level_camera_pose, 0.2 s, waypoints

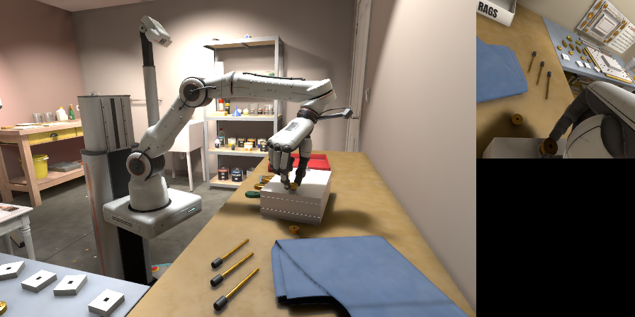R 159 266 765, 0 100 0, -81 0 -58, 10, tips 22 44 177, 22 87 178, 9 62 103, -14 57 92, -30 56 83. Base. Camera 385, 0 24 97, 100 2 0
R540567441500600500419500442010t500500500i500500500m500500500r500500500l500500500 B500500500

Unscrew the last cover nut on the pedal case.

R540567441500600500419500442000t501511497i502486496m500500495r500500496l501501496
